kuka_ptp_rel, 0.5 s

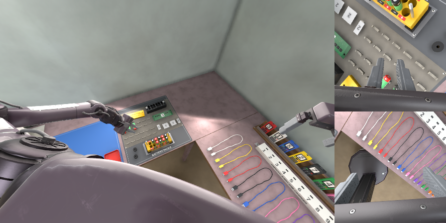R joints -19 130 25 116 -73 33 137, 418 -324 1256, 0 0 -100, 0 -100 0, 110. L joints 21 80 -62 101 -33 4 -5, 384 341 915, 23 -38 -89, -93 19 -32, 21. Torso joints 908. Base. Head 20 54. Camera 123 26 1608, 54 20 -81, 34 -94 0

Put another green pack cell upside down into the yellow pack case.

R: PTP_REL {A1 0.08, A2 -0.04, A3 0.00, A4 0.09, A5 -0.04, A6 -0.01, A7 0.03}
L: PTP_REL {A1 7.11, A2 -5.80, A3 -2.02, A4 0.00, A5 -14.35, A6 -29.42, A7 -21.03}
